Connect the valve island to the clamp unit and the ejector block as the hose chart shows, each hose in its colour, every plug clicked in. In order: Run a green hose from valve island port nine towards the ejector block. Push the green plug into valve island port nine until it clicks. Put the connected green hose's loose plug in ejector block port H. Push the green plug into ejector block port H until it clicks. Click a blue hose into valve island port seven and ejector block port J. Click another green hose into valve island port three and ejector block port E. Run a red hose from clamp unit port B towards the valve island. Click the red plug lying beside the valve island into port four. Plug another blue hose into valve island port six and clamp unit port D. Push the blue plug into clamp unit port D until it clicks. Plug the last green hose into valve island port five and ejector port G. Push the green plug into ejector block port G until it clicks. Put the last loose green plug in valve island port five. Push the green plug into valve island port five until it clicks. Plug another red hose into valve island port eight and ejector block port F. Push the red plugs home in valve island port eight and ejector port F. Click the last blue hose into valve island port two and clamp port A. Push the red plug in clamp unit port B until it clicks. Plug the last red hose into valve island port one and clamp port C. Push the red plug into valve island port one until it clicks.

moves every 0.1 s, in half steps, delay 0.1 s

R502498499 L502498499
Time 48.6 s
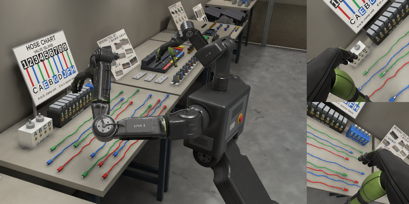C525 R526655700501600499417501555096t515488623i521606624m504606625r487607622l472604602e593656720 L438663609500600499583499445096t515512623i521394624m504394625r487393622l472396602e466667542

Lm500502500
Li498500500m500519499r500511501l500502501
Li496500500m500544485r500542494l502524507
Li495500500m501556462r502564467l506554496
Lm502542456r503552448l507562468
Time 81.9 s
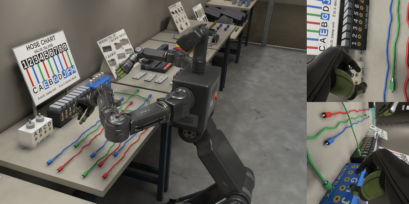C525 R452713780433574500491492401013t515527625i515567625m506543574r490541566l478539559e548672772 L422706627454587480541501409014t515474624i515433625m507456574r490460566l479461559e473665542

B520500500
hold
hold
hold
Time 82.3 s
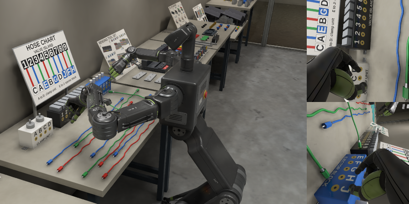C525 R446713782433575500491492401013t515527625i515567625m506543574r490541566l478539559e545672775 L416706630455587480541500409014t515474624i515433625m507456574r490460566l479461559e468665543

hold
hold
hold
hold
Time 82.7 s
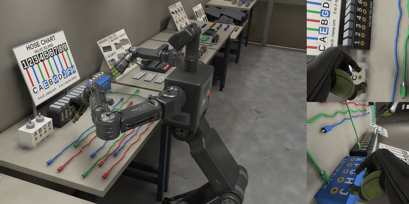C525 R446714782433575500491492401013t515527625i515567625m506543574r490541566l478539559e543672774 L416706630455587480541500409014t515474624i515433625m507456574r490460566l479461559e468665544

hold
hold
hold
R499512498500502500500
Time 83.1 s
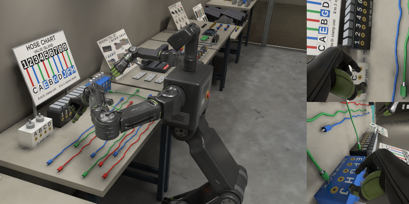C525 R447713782433574500491492401013t515527625i515567625m506543574r490541566l478539559e544672774 L417706629454587480541500409014t515474624i515433625m507456574r490460566l479461559e468665544

R499530496500504500500
R500546496500508500500
R501552497501510502500
R503546497501508502500
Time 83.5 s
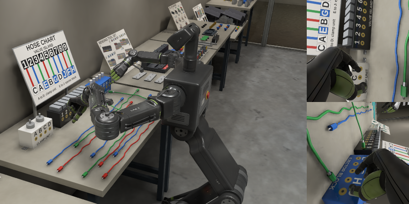C525 R446722782433574504486492401013t515527625i515567625m506543574r490541566l478539559e545676774 L416706630455587480541500409014t515474624i515433625m507456574r490460566l479461559e468665544

R503532497
R501514497500502500500
hold
hold
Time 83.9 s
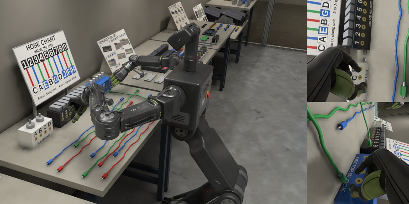C525 R446727782433574505484492402013t515527625i515567625m506543574r490541566l478539559e546679774 L417706630454587480541500409014t515474624i515433625m507456574r490460566l479461559e468665544

hold
hold
R502508499494500502500i499499500
R500518500490502502500t500502500
R500530500488502502500t500501500i500499500
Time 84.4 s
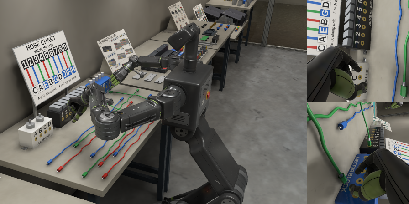C525 R446729782433574503484489402013t515527625i515567625m506543574r490541566l478539559e545680773 L417706630454587480541500409014t515474624i515433625m507456574r490460566l479461559e468665544

R500534500488500502500
R499530498
R501522497
R502510499500500500500e495514493
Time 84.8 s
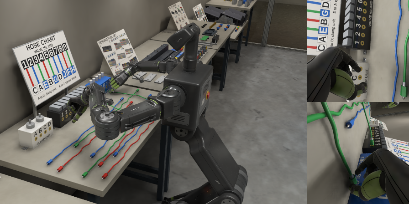C525 R446735781432573498484483403011t513528624i515566625m506543574r490541566l478539559e542684771 L417706630454587480541500409014t515474624i515433625m507456574r490460566l479461559e468665544

hold
R502504499t503499500
Rt503504500i500495500
hold
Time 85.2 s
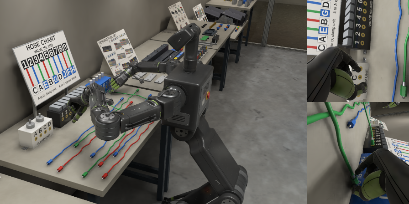C525 R446736782432573499484483403010t512530624i515566626m506543574r490541566l478539559e542686771 L417706630454587480541500409014t515474624i515433625m507456574r490460566l479461559e468665544

Ri500495500
Rt503504500i500494500
Rt503504500i500495500
Ri501494500
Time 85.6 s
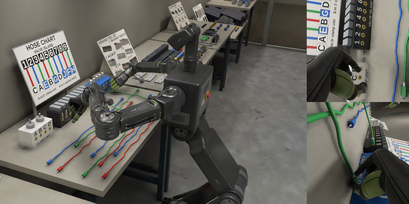C525 R446736782432573499484483403004t512533624i515560626m506543574r490541566l478539559e542686771 L417706630454587480541500409014t515474624i515433625m507456574r490460566l479461559e468665544

Ri501495498
Rt504509497i502490496m500500498r500500498l501501499
Rt504516495i502484494m501500497r500500497l501501497
Rt505518494i503484494
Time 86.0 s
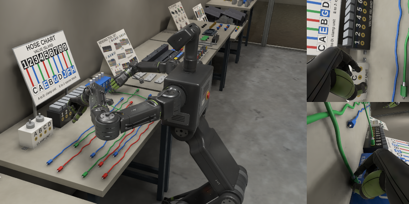C525 R446736782432573499484483403002t512534624i516557625m506543572r490541564l479539558e542686771 L417706630454587480541500409014t515474624i515433625m507456574r490460566l479461559e468665544

Ri503484494m500500497r500500497l501500497
Rm500500497r500500497
Rm500500497l500500498
Rm500500497r500500497l500500498
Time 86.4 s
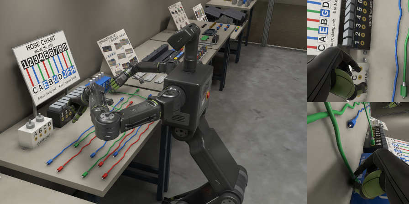C525 R446736782432573498484483403001t512535624i517557626m507543568r490541560l479539554e542686771 L417706630454587480541500409014t515474624i515433625m507456574r490460566l479461559e468665544

hold
R503500497t505518493i502481492m500500497r500501497l500501498 L503498501
R507496495t506520493i503480491m500500497l500501498 L504500516500506500500
R510488494 L507500534500512500500
R515478494t505514496i502486495m500501498r500501498l500501499 L511504556500518500500
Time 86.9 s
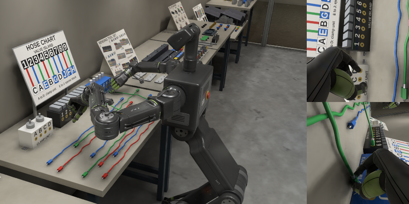C525 R446735781432573498484483403000t512536623i523556625m506543564r490541557l479540552e543685772 L417707633454587482537500407014t515474624i515433625m507456574r490460566l479461559e466665546

R519472495t505511497i495488495l500501499 L516506575500524500500
R521464494t507507498i494491496m500501499 L519508594500528500500
R522462491i498490496m500501499r499501499 L520508602501532502500e458504570
R517460489502504499500i500491497 L521510605501534502500e460504575
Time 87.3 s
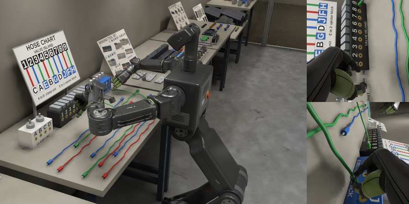C525 R451729780432573499484483403003t515533624i516557625m506545563r490542556l478541551e550682774 L420709652451587491518500402014t515474624i515433625m507456574r490460566l479461559e458667558

R512460487504508499500t503511497 L521510605500534500500e464506578
R501466487506512498500 L520510604500534500500e468506583
R492470486509514495500t501510497 L518508604503534501500e473504581
R486480486509514495500 L518510602503534501500
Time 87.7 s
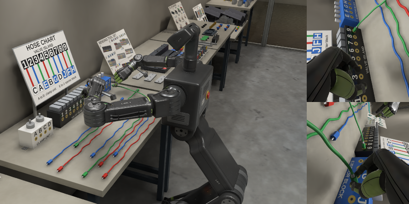C525 R451722778434575507475488404003t516533624i516558626m507545563r490543556l478541551e556678776 L424711676450587503492500400014t515474624i515433625m507456574r490460566l479461559e451668575

R483484489509514496500 L517510601500534500500
R486492490507512495500 L516508592500530500500
R488490492506510498500 L515506580503526501500
R493492492506508498500t501510497 L513504557503520501500
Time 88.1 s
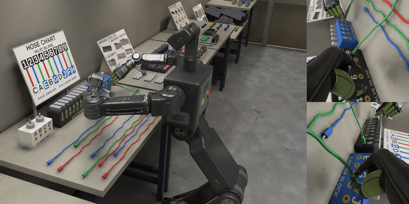C525 R448720777438576517467494406003t515534624i516558626m507545563r490543556l478541551e556676777 L427714697452587514470499405014t515474624i515433625m507456574r490460566l479461559e448669593

R496492495504506499500 L508502538502512499500
L505500518500506500500
hold
hold
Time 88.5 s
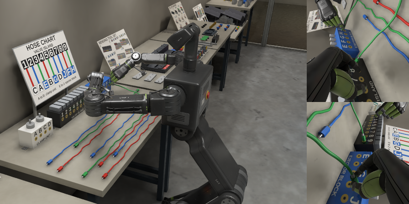C525 R447720777439576520464495407003t514534624i516558626m507545563r490543556l478541551e556675777 L428714703453587517464499407014t515474624i515433625m507456574r490460566l479461559e448670598

hold
Rt501509497i502490497
hold
L500498496
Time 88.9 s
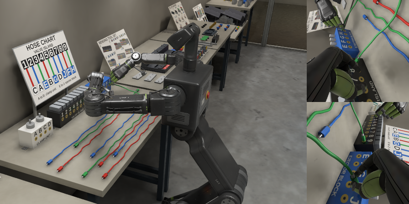C525 R447720777439576520464495407003t513534624i516558626m507545563r490543556l478541551e556675777 L428714703453587517464500407014t515474624i515433625m507456574r490460566l479461559e448670598

hold
hold
hold
hold
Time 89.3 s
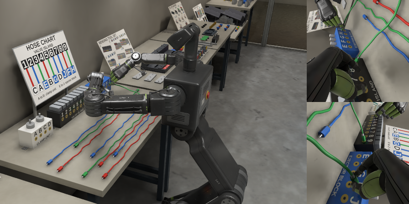C525 R447720777439576520464495407003t513534624i517558626m507545563r490543556l478541551e556675777 L428714703453587517464500407014t515474624i515433625m507456574r490460566l479461559e448670598

R497510497503502501500
R495524498503504501500
R495530498
R496524500500502500500
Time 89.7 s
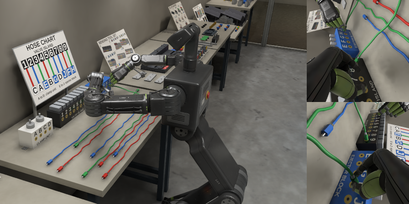C525 R446724777439576522463496407003t513534624i517558626m507545563r490543556l478541551e555677776 L428714702453587517464500407014t515474624i515433625m507456574r490460566l479461559e448670598

R494512500
R492502501
R490496502
R489496500501500502500
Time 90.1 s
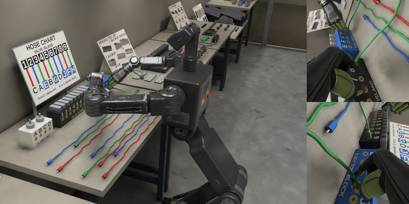C525 R444726777439576522462496407003t513534624i517558626m507545563r490543556l478541551e553678776 L428714703453587517464500407014t515474624i515433625m507456574r490460566l479461559e448670598

R492496501
R493494503t501512497i501489496
R493494503t501514496i501486495
Rt501516495i502484494
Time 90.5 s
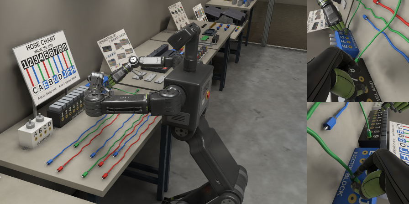C525 R443726778439576522462496407002t514534624i516557625m507545563r490543556l478541551e551678775 L428714702453587517464499407014t515474624i515433625m507456574r490460566l479461559e448670598

Rt502518494i503482493
R496496500t502520493i504481492
Rt503525490i505476489
R493496503t503528488i504473486
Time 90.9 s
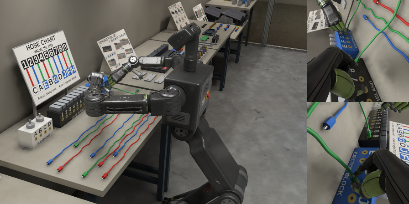C525 R443726778439576522462496408001t514534624i519557626m507545563r490543556l478541551e551678775 L428714703453587517464499407014t515474624i515433625m507456574r490460566l479461559e448670598

R488494502t503529488i502473486
R483492506
R478490510
R477490513501502502500
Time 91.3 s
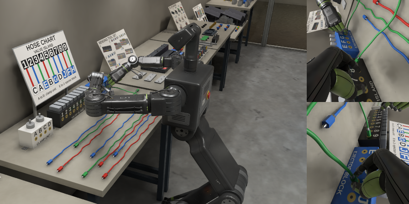C525 R442726779439576521463496407001t513535624i517557625m507545563r490543556l478541551e549679775 L429714702453587517464500407014t515474624i515433625m507456574r490460566l479461559e448670598

R477492513t505528487i505472485
R483496511
R483500511
R485504510
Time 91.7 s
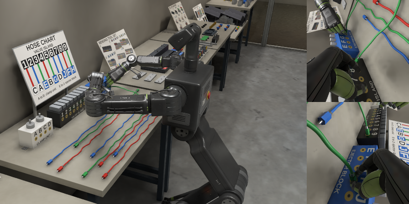C525 R440725779439577521463495407001t516535623i516557625m507545563r490543556l478541551e547679774 L429714702453587517464500407014t515474624i515433625m507456574r490460566l479461559e448670598

R486504508
R486502508e493496498
R490500506e494496500 L496500500
R497500503e501498502
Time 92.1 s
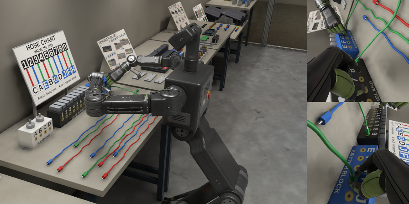C525 R441725779439576521463496407001t516535623i516557625m507545563r490543556l478541551e547678774 L429714702453587517464500407014t515474624i515433625m507456574r490460566l479461559e448670598

R503502501e510498503
R506502498
R507502495
hold
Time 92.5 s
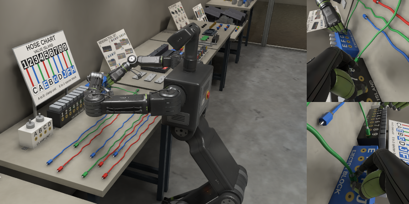C525 R441726779438576522462496408001t515534623i516557625m507545563r490543556l478541551e549678775 L428714702453587517464500407014t515474624i515433625m507456574r490460566l479461559e448670598

hold
hold
hold
R495498498t505526489i505474487
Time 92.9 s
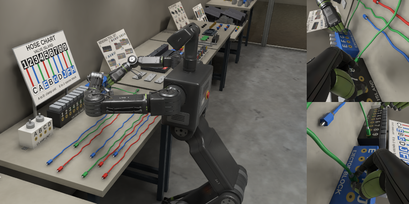C525 R441726779438576522462496408001t514535623i516557625m507545563r490543556l478541551e550678775 L428714702453587517464500407014t515474624i515433625m507456574r490460566l479461559e448670598

R489498498
R487498501t505526490i505475488
R487500501t503519493i503481492
R493502498t501507498i501493498
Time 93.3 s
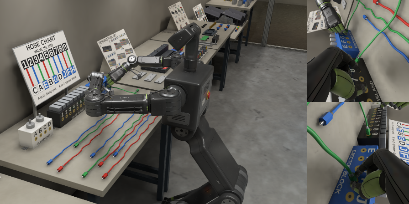C525 R441726779439576522462496408002t516534624i516557625m507545563r490543556l478541551e548678775 L428714702453587517464499407014t515474624i515433625m507456574r490460566l479461559e448670598

R499502496t499499500i500501500
R502504495t498497500i500503500
R504500494t499496500i500505500
Rt499496500i499507500m500499505r500499504l500500503
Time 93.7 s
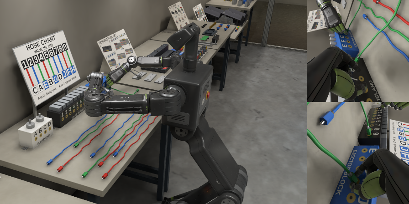C525 R441727778439576522462496408007t515530624i516559625m507545563r490543556l478541551e549678775 L428714703453587517464500407014t515474624i515433625m507456574r490460566l479461559e448670598

R509496495499500498500t500496500m500499504r500499503l500499503
R526500490496496489500t500499500m500499508r500498507l501498506
R541504484494494479500m500500504r500499504l501499504
R532502488495496482500m500501504l500500503
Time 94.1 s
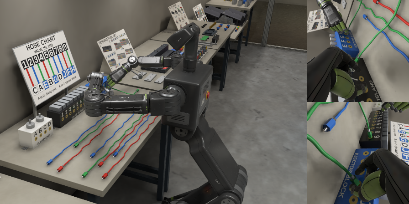C525 R446728777444581518464496407012t515528624i515565625m507544570r490541562l478540556e551677775 L428714702453587517464500407014t515474624i515433625m507456574r490460566l479461559e448670598

Rm500500502r500500502l500500502
Rm500500502r500500502
Rm500500502
Rm500500502r500500502l501500501
hold
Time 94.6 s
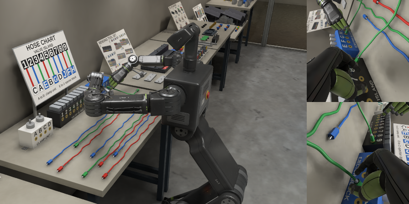C525 R447728776447583517464497407012t515528624i515565625m507544573r490541565l479540559e551677776 L428714702453587517464500407014t515474624i515433625m507456574r490460566l479461559e448670598

R500496496m499500502
Rl500499501
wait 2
R501496497
Rt500504500i500496500
hold
Ri500496500
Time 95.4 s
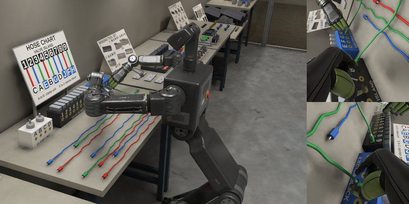C525 R447728776447583517464497407009t515530624i515564625m506544574r490541566l478539560e551677775 L428714702453587517464500407014t515474624i515433625m507456574r490460566l479461559e448670598

Rt500503500i500496500
Rt500503500i500496500
Rt500503500i500495500
Rt500499500i501495500
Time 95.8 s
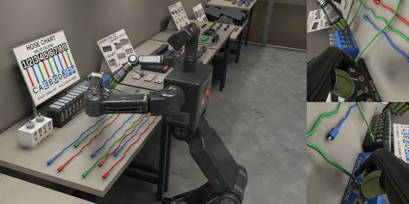C525 R447728776447583517464497407004t515533624i516559625m506544575r490541566l478539560e551677776 L428714702453587517464500407014t515474624i515433625m507456574r490460566l479461559e448670598

Ri501495500
Ri501495500
Rt500501500i500496500
Rt501512497i501490496m500500498r500500499l501501499
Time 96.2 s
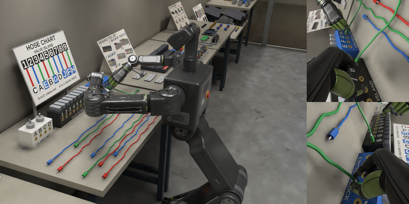C525 R447728776447583517464497407002t515531624i517554626m506544575r490541566l478539560e551677776 L428714702453587517464500407014t515474624i515433625m507456574r490460566l479461559e448670598

Rt502523492i503480490m501500497r500500497l501500497
Rt503531487i506472484
R497492499m500500497r500500497l501500497
R491488499m500500497r500500497l501500497
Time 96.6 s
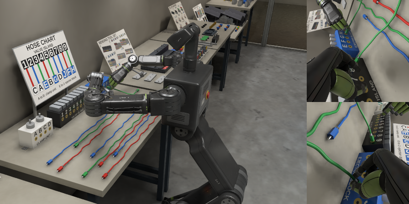C525 R447728776447583517464497407000t515535624i518552625m507544572r490540563l479539557e551677775 L428714703453587517464499407014t515474624i515433625m507456574r490460566l479461559e448670598

R485486501m500500497
R482486505m500500497r500500497l500500498
R479488508m500500497r500501497l500500498
R478490509
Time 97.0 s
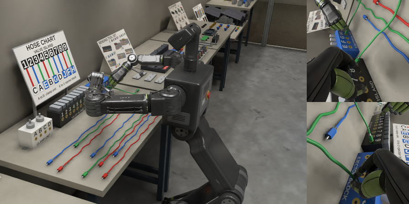C525 R446726776448584517464497407000t516535624i517552625m506544568r490540560l479539554e548676775 L429714702453587517464499407014t515474624i515433625m507456574r490460566l479461559e448670598

Rm500500497r500501498l500501498
R484496508
R486496509
R488496509m500501498r500501499l500501499
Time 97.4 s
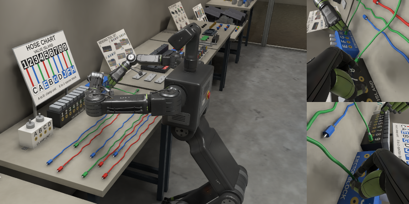C525 R445727777448584516465497406000t517535624i517552625m506544565r490541557l479540552e547677774 L428714702453587517464500407014t515474624i515433625m507456574r490460566l479461559e448670598

R493496505
R501496497
R505496496m500500499r499501499l500501499
R508496493
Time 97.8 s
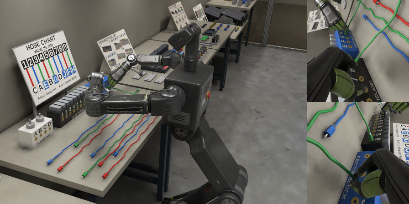C525 R445727776447583517464497407000t516535624i517552625m506545563r490542557l478541551e549677775 L428714702453587517464499407014t515474624i515433625m507456574r490460566l479461559e448670598

hold
hold
hold
hold
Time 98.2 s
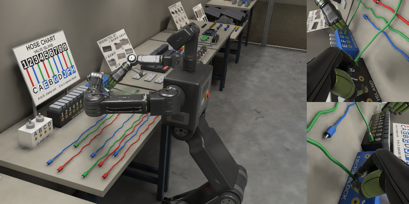C525 R446727776447583518464497407000t515535624i517552625m506545563r489543556l478542551e550677775 L428714703453587517464500407014t515474624i515433625m507456574r490460566l479461559e448670597

R502496495i506472485 L500498483501494502500
R500496496t502521492i504481491m500500502r500500502l500499501 L495498465501488502500
Rt500505498i500499498m500499505r500499503l501498505 L490500446501480502500
R502492495t500495500i499511500m500497508r501498508l501497506 L486502430501474504500
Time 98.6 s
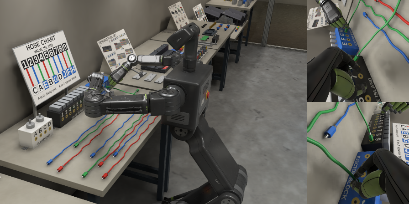C525 R446727776447583517464497407000t515535624i516553625m506545564r490543557l478541551e549677775 L427714698452586515470499405014t515474624i515433625m507456574r490460566l479461559e448670592

R507478495t500493501i499513500m500499508r500499505l501499505e501486504 L480504415500468506500e508498437
R508462493500502500500t500493501i499513501 L479502407500464506500e510498436
R514456491501512502500i499506501m500501503r500500502l500500502 L479502405500462504500
R517462483503522501500t500498500m500500502 L479504405500464504500
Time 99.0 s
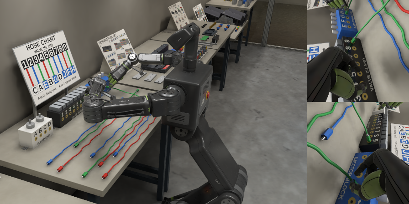C525 R447722775447583518463497407011t515528624i515566625m506544572r490541563l478539557e553673776 L423715680446584502494499400014t515474624i515433625m507456574r490460566l479461559e451670577

R518472480503530503500r500500502l500500502 L479504405498464507500
R515484477503536503500r500500502 L478504403498462507500
R513492478503538503500 L477502406500462504500
R512496476503538503500r500499501l501500501 L477504406500464504500e523500453
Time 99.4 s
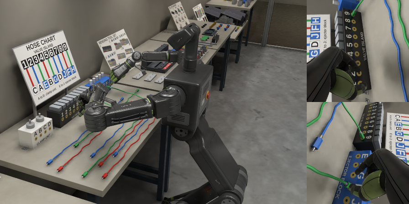C525 R450717772452581532442498418013t515527624i515567626m507543574r490541565l478539559e561669778 L418716659444582487522499402014t515474624i515433625m507456574r490460566l479461559e455672564

R512498476501538504500 L477506406498464505500e524498450
R512498476501538504500 L476508404498462507500e524500457
R514500480503538503500 L475510402500462506500
R512498480503540503500 L475510402500464506500
